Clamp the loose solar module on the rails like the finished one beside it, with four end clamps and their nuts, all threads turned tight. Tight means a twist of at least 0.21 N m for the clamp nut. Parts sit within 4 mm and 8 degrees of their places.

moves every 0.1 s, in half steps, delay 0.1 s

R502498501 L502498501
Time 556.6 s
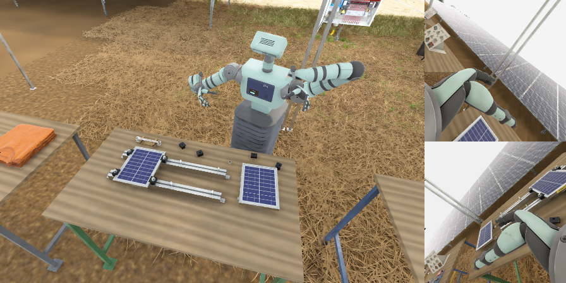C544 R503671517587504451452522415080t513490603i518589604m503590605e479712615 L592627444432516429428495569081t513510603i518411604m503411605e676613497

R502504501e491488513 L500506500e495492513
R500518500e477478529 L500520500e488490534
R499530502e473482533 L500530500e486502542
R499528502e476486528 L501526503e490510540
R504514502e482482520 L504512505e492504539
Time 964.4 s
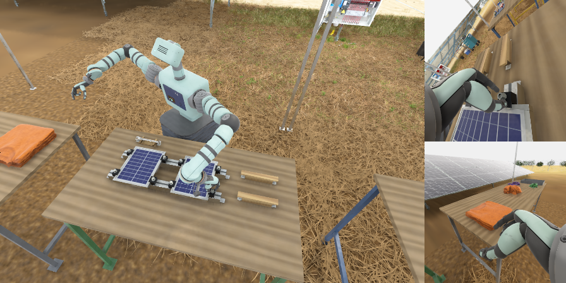C544 R290693543505572430400500494034t513507605i513571605m505536562e355652636 L506721394504600503412505452012t513478605i513444605m506463562e524654438

L502498501500402500500
L502498501500402500500
L502498501500400500500
L502498501500400500500
L504498502500402500500
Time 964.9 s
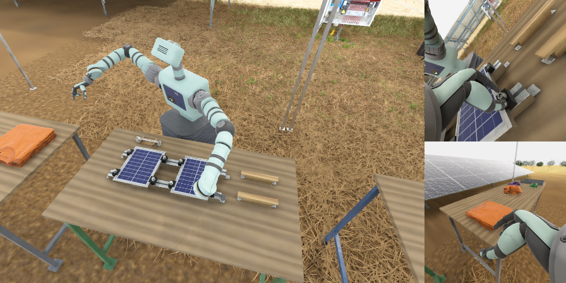C544 R290693543505572430400500494034t513507605i513571605m505536562e355652636 L506721394500600505488505401012t513478605i513444605m506463562e520660435

L504498502500402500500
L504496502500402500500
L504496502500400500500
L501496503497400501500
L501496503497400501500
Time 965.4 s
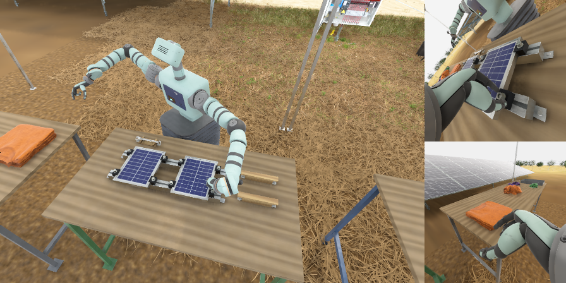C544 R290693543505572430400500494034t513507605i513571605m505536562e355652636 L506721393497600504573505432012t513478605i513444605m506463562e535661442

L501496503499400502500
L501496503500400500500
L501496503498402499500
L500496504497424501500
L502498505497450501500
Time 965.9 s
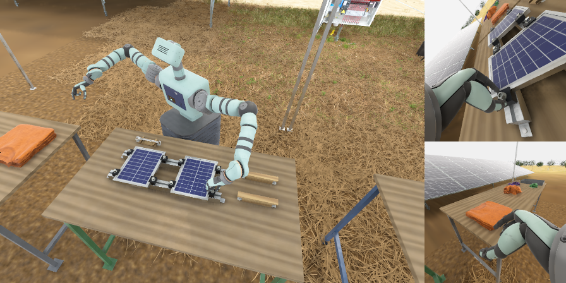C544 R290693543505572430400500494034t513507605i513571605m505536562e354652636 L506721393496600500598504520012t513478605i513444605m506463562e547646458

L501500503500476500500
hold
L501498503
hold
hold
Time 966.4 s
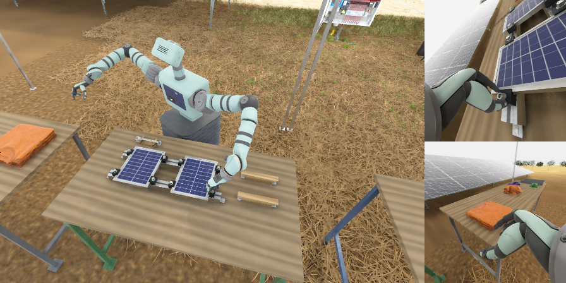C544 R290693543505572430400500494034t513507605i513571605m505536562e354652635 L506721393495600499591505542012t513478605i513444605m506463562e548642462

L501498503497492501500t500497500i500503500
L501498503497486501500t500494500i500505500
L502498501498490499500i500505500
L502498501t499495500i500506500
Lt499495500i500506500
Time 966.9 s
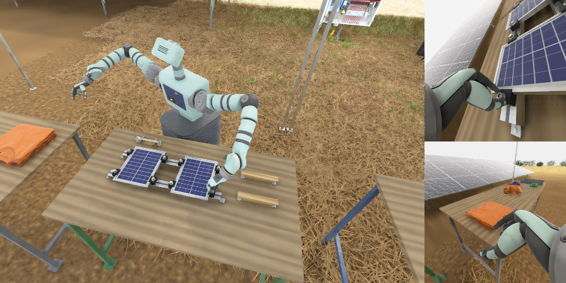C544 R290693543505572430400500494034t513507605i513571605m505536562e354652635 L506721393496600497588505548006t513474605i513448606m506463562e548641463

L501498503499502502500t499500500
L501498503499520502500t501494498i501506498
L502498501500544500500t502488496i502511495m500500497
L502498501500570500500t502484494i503515493
L502498501500588500500
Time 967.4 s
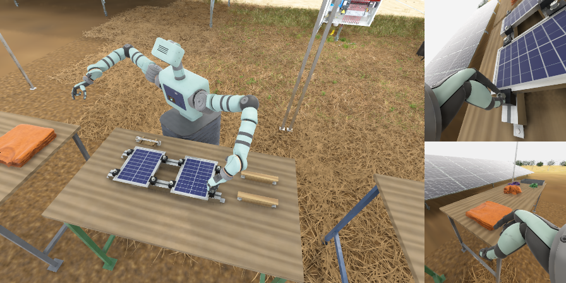C544 R290693543505572430400500494034t513507605i513571605m505536562e354652635 L506721393495600497594506533002t513472605i513451606m506463561e548643461

L501498503500596500500i503515494m500500497
L499496502500598500500
L499496502500598500500i502516494m500500497e449562440
L500498504501598498500
L500498504501600498500m500500498
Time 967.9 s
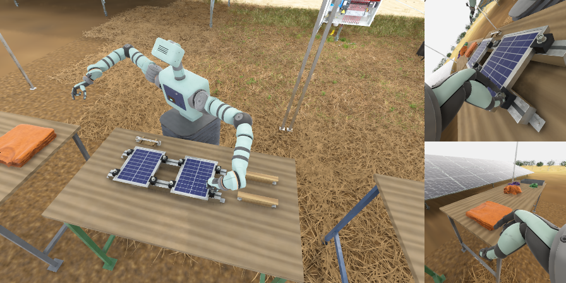C544 R290693543505572430400500494034t513507605i513571605m505536562e354652636 L506721393494600502585506447001t513470604i514450605m506463557e539659446

L500498504501600498500
L500496504500598500500m500500498
L500496504500598500500
L500498504499600497500
L500498504498600499500m500499498
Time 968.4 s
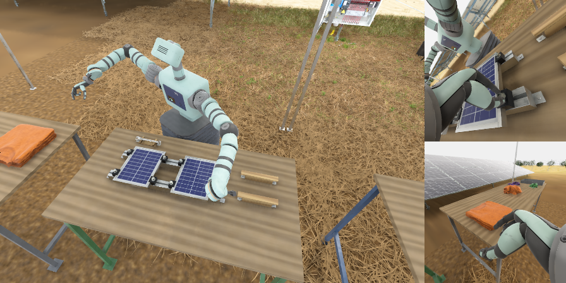C544 R290693543505572430400500494034t513507605i513571605m505536562e355652636 L506721394498600506508506401002t513471604i513451605m506463554e523663436

L503496504500600500500
L503496504500600500500
L503498504500600500500
L503498504500598500500
L503498504500598500500
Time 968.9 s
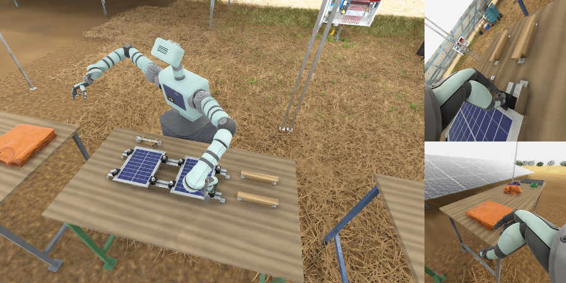C544 R290693543505572430400500494034t513507605i513571605m505536562e355652636 L506722394504600504418506443002t514472604i513452605m506462552e524655438

L504498502500598500500
L504498502500596500500
L504498502500596500500
L504498502499598502500
L504498502499598502500
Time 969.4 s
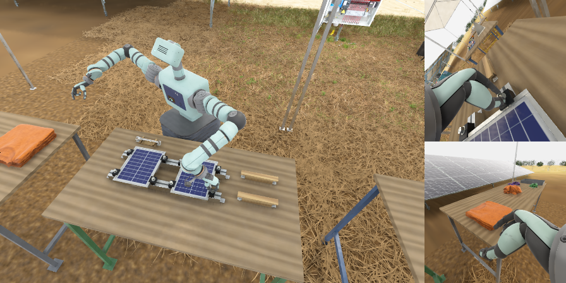C544 R290693543505572430400500494034t513507605i513571605m505536562e355652636 L506722394506600500403506523003t514472604i513452605m506462552e534652444

L504498502501598503500
L504498502501598503500
L504498502499596502500e558496566
L504498502499594502500
L504498502501576503500
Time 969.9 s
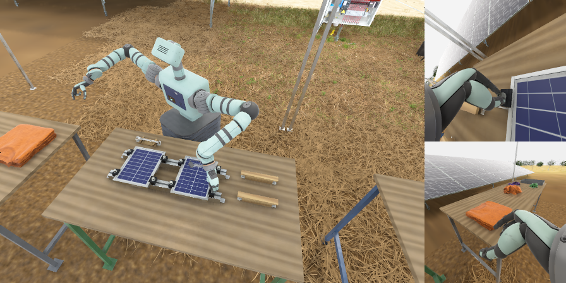C544 R290693543505572430400500494034t513507605i513571605m505536562e354652635 L506722394503600495470506595002t514471604i513451605m506462552e553649463

L504496500501554503500
L503496499499528502500
L502496501499508502500
hold
hold
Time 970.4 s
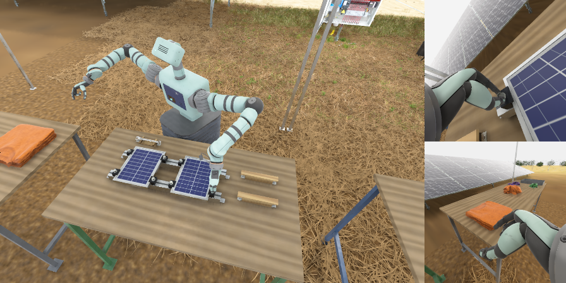C544 R290693543505572430400500494034t513507605i513571605m505536562e354652635 L506722394501600494504506600002t514471604i513451605m506462552e556649468

Lt500493498i502508497
Lt500499500i500499500
L502496501t500501500
Lt500501500i499499500
Lt500502500i500498500
Lt500502500i500497500
Lt500506500i500495500m500501504
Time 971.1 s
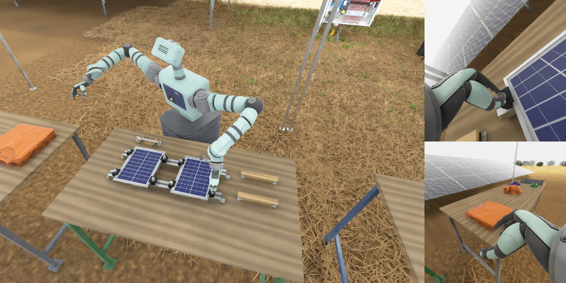C544 R290693543505572430400500494034t513507605i513571605m505536562e354652635 L506721394500600494503506600006t514474605i513448606m506462552e556649468

Lt499504500m500501503
Lm500502506
Lm499501506
L502496501500494500500m499500505
L502496501500480500500
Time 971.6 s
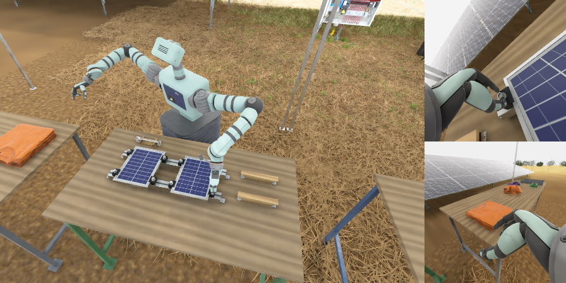C544 R290693543505572430400500494034t513507605i513571605m505536562e354652635 L507721393501600494502506600012t513478605i513443606m505464560e555649468

L501496503500454500500m500500502
L501496503500424500500m500500502
L500496500500406500500
L500498500501400498500
L501498503501398498500
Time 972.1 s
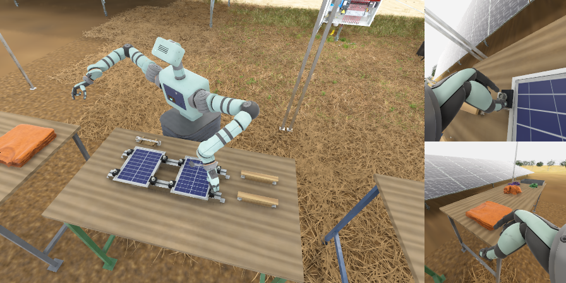C544 R290693543505572430400500494034t513507605i513571605m505536562e354652635 L507721394503600496445505583012t513478605i513443606m505464562e549649459

L501498503501398498500
L501498503501400498500
L499498502501400498500e432512449
L499498502501398498500
L499496502499400497500
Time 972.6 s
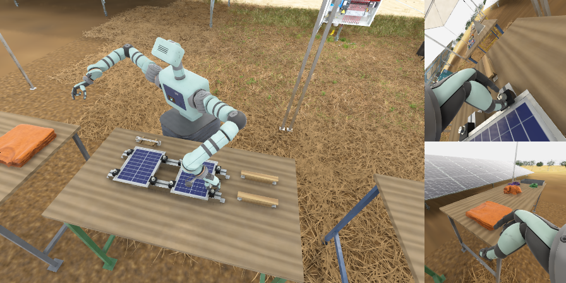C544 R290693543505572430400500494034t513507605i513571605m505536562e354652636 L507721394505600501400505503012t513478605i513443606m505464562e533652443

L501496503499402497500
L502496501500400500500
L502498501500400500500
L502498501500402500500
L502498501500402500500
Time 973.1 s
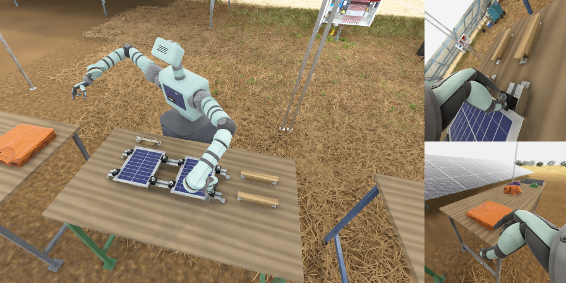C544 R290693543505572430400500494034t513507605i513571605m505536562e355652636 L506721394503600505441506420012t513478605i513443606m505464562e521657436

L502498501500402500500
L504498502500402500500
L504496502500400500500
L504496502498400499500
L504498502498402499500
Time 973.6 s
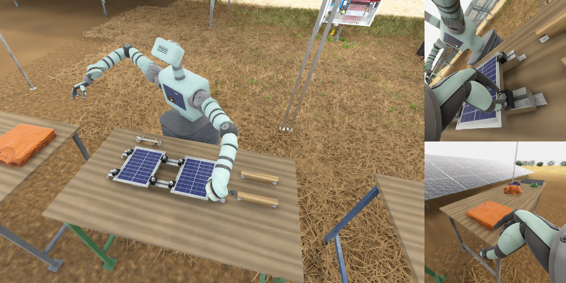C544 R290693543505572430400500494034t513507605i513571605m505536562e355652636 L506721394498600506531506405012t513478605i513443606m505464562e524664436

L504496502499402502500
L501496503499400502500
L499496502497400501500
L499496502497400501500
L501496503500398500500
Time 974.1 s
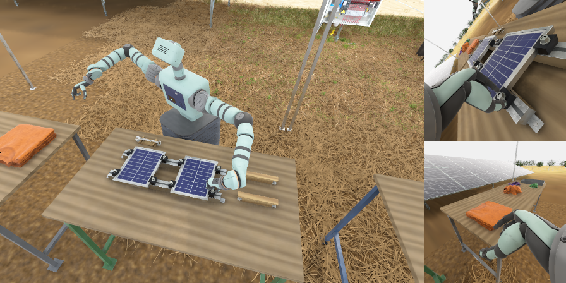C544 R290693543505572430400500494034t513507605i513571605m505536562e354652636 L506721393495600501597505478012t513478605i513443606m505464562e543653451

L500496504500398500500e529436559
L500498504497414501500
L503498504497438501500
L503498504500464500500
L501496503500486500500
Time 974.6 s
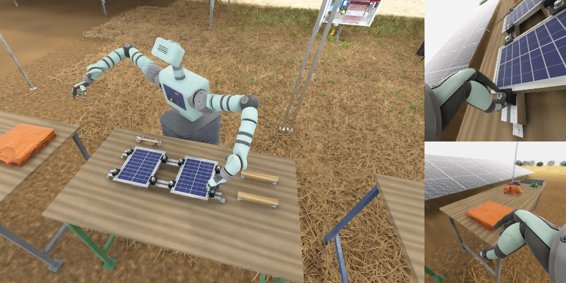C544 R290693543505572430400500494034t513507605i513571605m505536562e354652635 L506721393495600497590505544012t513478605i513443606m505464562e548642462

hold
hold
hold
L499500502500488500500t500497500i500504500
L500502500500480500500t500495500i500506500
L500500500500486500500t500495500i500506500
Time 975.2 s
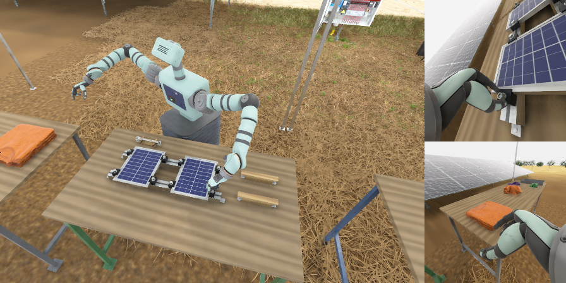C544 R290693543505572430400500494034t513507605i513571605m505536562e354652635 L506721393495600497587505550011t513478605i513444606m505464562e548640463

Lt500495500i501507500
Lt500497500i501507500
L502498501497502501500t500501500i501507500
L502498501497520501500t500495499i500506498
L501498503500542500500t500489496i501510495m500500498
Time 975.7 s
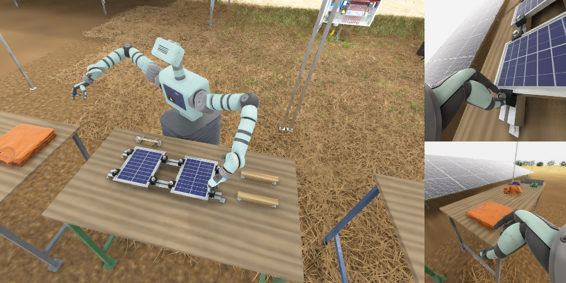C544 R290693543505572430400500494034t513507605i513571605m505536562e354652635 L506722393495600496584506555004t513474605i514451607m505464562e548640463

L502500501500568500500t501483494i503515493m500500497
L504498502500588500500
L502498501500596500500i503515493m500500497
L501498503500598500500t501486495i501516493
L501496503500598500500t502487496m500500497
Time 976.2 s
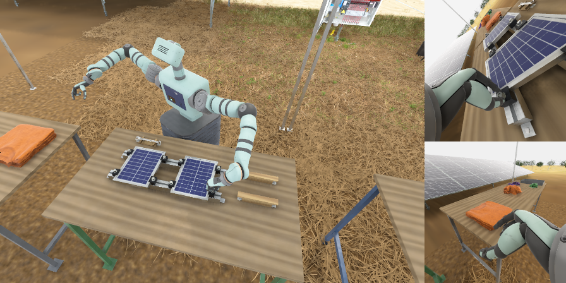C544 R290693543505572430400500494034t513507605i513571605m505536562e354652635 L506722393494600500599506491001t513471604i516451606m505464559e545650453

L501496503501598498500
L501498503501598498500
L501498503500598500500m500500497
L501498503500598500500
L501498503501598498500
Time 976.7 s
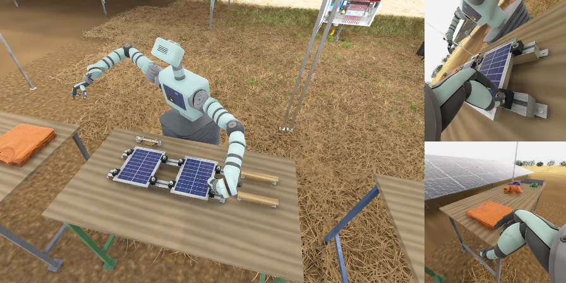C544 R290693543505572430400500494034t513507605i513571605m505536562e354652636 L506722394496600504552506415001t512471604i514451606m505464556e530665439

L501496503499598497500t504487495m500499498
L501496503498600499500
L501498503500600500500
L504498502500598500500
L504496502500598500500
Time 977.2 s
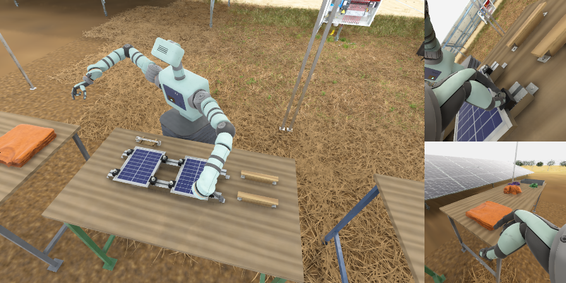C544 R290693543505572430400500494034t513507605i513571605m505536562e355652636 L506722394501600506463506407002t515471604i514451606m505463553e520661435

L504498502500600500500
L504498502500600500500t501487496
L504498502500598500500
L502498501499598502500
L502498501499598502500
